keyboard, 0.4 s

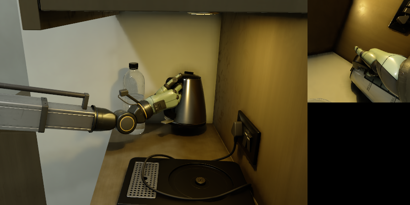R 72 252 930, 35 -27 90, 89 -19 -41, 0, tips 64 96 79, 22 47 83, 6 31 63, -12 41 67. Camera 441, 0 33 94, 100 -1 0

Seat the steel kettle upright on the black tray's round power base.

> a8 r12 s44 i4 e3 l1 index 0 -1 -1 middle 0 0 -1 ring 0 -1 -1
